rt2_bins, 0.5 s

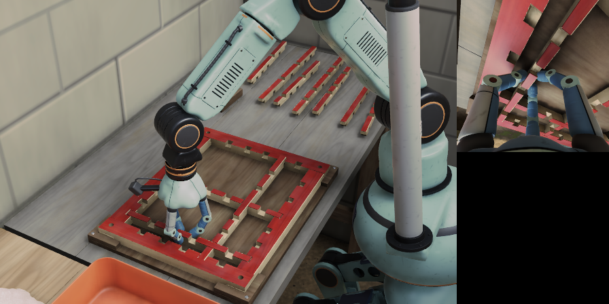R 290 398 32, -2 3 -100, 4 -100 -4, 18, tips 0 -19 146, 14 8 145, -14 8 146. Base. Camera -245 1161 889, 40 -71 -58, -87 -49 0

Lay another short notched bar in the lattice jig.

0 128 118 156 128 128 124 212 128 123 129 131 131 129 125 131 128 128 128 128
